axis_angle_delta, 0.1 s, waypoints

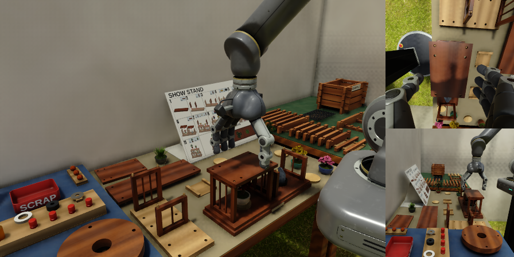R 399 3 193, -1 0 -100, 98 -22 -1, 121, tips 0 -74 176, 30 71 178, 0 71 178, -30 71 178. Base. Camera 61 625 524, 60 -72 -35, -78 -63 -3

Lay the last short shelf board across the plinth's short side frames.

rotation: 0.07 0.17 0.98 0.5; gripper: 12.1; thumb: 0.0 -0.1 0.0; index: 0.0 0.0 0.0; middle: 0.0 0.0 0.0; ring: 0.0 0.0 0.0
base: 6.7 0.0 0.0
